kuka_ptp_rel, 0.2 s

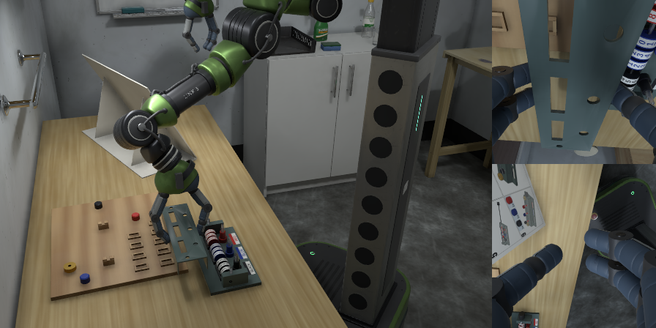R joints -43 17 100 13 -82 162, 447 154 325, -4 -3 -100, -45 -89 5, 18, tips 0 -18 146, 12 17 147, -12 17 147. L joints 74 23 49 -30 -103 -17, 122 689 94, -23 20 -95, -66 -75 0, 54, tips 0 35 145, 12 -36 146, -12 -36 147. Torso joints 820. Base. Camera -430 1357 710, 45 -76 -47, -86 -52 1

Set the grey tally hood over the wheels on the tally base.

R: PTP_REL {A1 0.01, A2 -0.05, A3 0.09, A4 0.01, A5 -0.03, A6 0.00}
R: GRIP(18.2)
L: PTP_REL {A1 0.97, A2 -2.77, A3 3.68, A4 -1.07, A5 -2.22, A6 -1.72}
L: GRIP(39.2)
